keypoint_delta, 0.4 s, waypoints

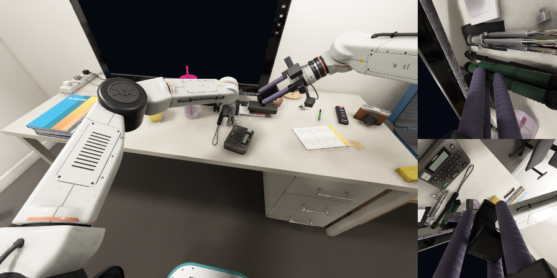R 203 317 517, -73 67 13, -24 -7 -97, 41. L 98 500 759, 10 71 70, -10 71 -70, 16. Camera 599, 0 72 70, 100 0 0

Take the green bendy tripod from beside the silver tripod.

R499500501489489489512509504 L446500456515501496519508490
